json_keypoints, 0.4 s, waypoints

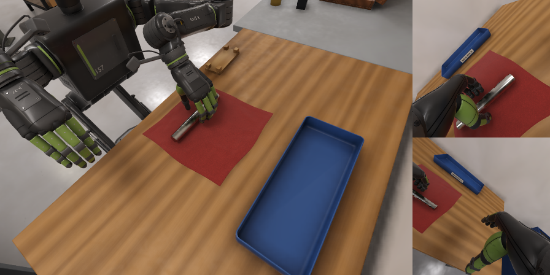R 411 -275 1032, 1 0 -100, 100 0 1, 96, tips 15 -12 123, 21 106 124, 4 106 125, -13 107 122, -28 104 102. L 483 -6 908, 0 0 -100, -99 15 0, 50, tips 15 -14 124, 21 -79 125, 4 -78 125, -13 -79 122, -27 -79 109. Base. Camera 802 -306 1376, -41 42 -81, 79 61 -8
{"right": {"points": [410.4, -274.5, 1152.0, 353.2, -274.5, 1031.6, 469.2, -274.6, 1032.4], "thumb": [14.9, -12.0, 123.1], "index": [21.1, 105.6, 124.2], "middle": [3.9, 106.3, 125.3], "ring": [-12.5, 106.7, 121.6], "little": [-28.1, 104.4, 102.2]}, "left": {"points": [483.7, -6.9, 1028.3, 448.9, -1.2, 908.4, 518.0, -11.7, 908.2], "thumb": [14.7, -14.0, 124.0], "index": [21.0, -79.4, 124.9], "middle": [4.0, -78.4, 124.8], "ring": [-12.8, -78.6, 121.6], "little": [-27.5, -79.2, 109.5]}, "base": [0.0, 0.0, 0.000]}

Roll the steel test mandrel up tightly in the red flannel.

{"right": {"points": [410.5, -274.5, 1152.0, 353.3, -274.6, 1031.6, 469.3, -274.7, 1032.3]}, "left": {"points": [483.7, -7.4, 1067.9, 450.2, -1.8, 948.0, 516.2, -11.9, 947.7], "thumb": [14.7, -16.0, 124.0], "index": [21.0, -77.4, 124.9], "middle": [3.9, -78.9, 124.6], "ring": [-12.8, -78.1, 121.9], "little": [-27.2, -80.0, 109.4]}, "base": [-0.2, -0.1, 0.000]}
